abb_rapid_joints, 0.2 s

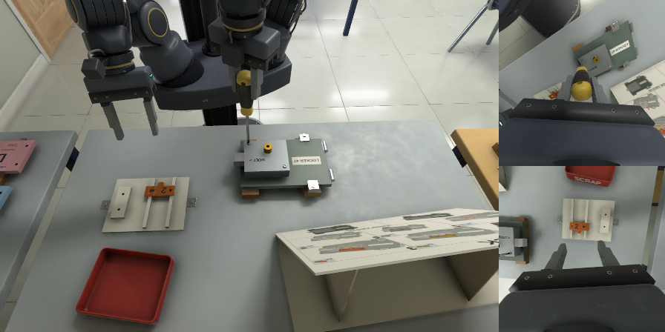R joints 38 4 45 118 140 -45 35, 430 -246 162, 38 -4 -93, -12 -99 0, 60. L joints -31 36 10 74 -21 86 -4, 449 -16 231, -2 2 -100, 75 66 0, 33. Torso joints 422. Base. Camera 870 -126 582, -56 15 -82, 28 96 -2
T_ROB_R: MoveAbsJ [37.7,4.4,45.5,117.8,140.3,-45.1,35.0], vmax, fine, tool0;
T_ROB_R: g_MoveTo 60.4;
T_ROB_L: MoveAbsJ [-31.0,36.0,10.2,73.9,-21.4,85.6,-3.8], vmax, fine, tool0;
T_ROB_L: g_MoveTo 33.2;
Set_torso [422.3];
Set_base [0.0,0.0,0.0];

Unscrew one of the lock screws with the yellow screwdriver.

T_ROB_R: MoveAbsJ [37.7,4.3,45.5,117.8,140.3,-45.2,34.9], vmax, fine, tool0;
T_ROB_L: MoveAbsJ [-34.3,35.8,3.6,73.8,-17.0,84.6,24.6], vmax, fine, tool0;
T_ROB_L: g_MoveTo 23.6;
Set_base [0.1,-0.2,0.0];
